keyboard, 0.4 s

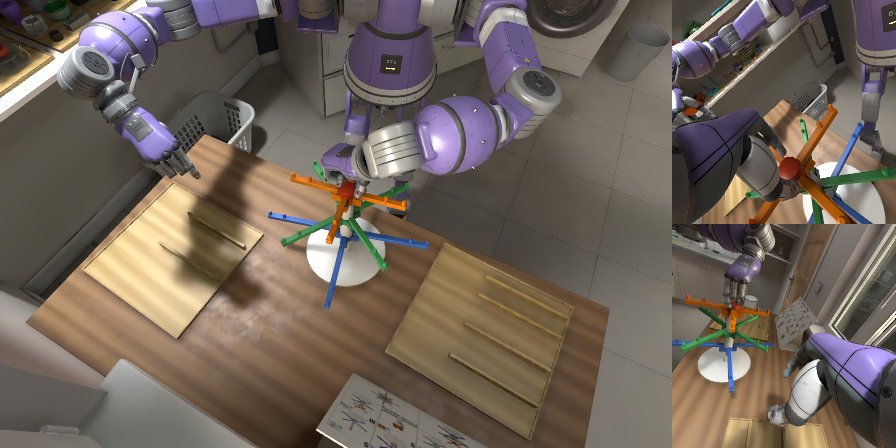R -303 602 497, 25 97 7, 63 -10 -77, 29, tips 15 16 125, 15 77 125, 6 43 74, -10 40 66. L 15 624 464, -1 100 0, 73 0 -68, 24, tips 15 -19 124, 15 -73 125, 6 -43 72, -10 -40 63. Base. Camera 918, -1 86 51, 100 1 0

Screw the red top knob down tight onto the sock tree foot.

L> r4 q14 x1 index 0 -1 0 middle 1 0 1 ring 0 0 1
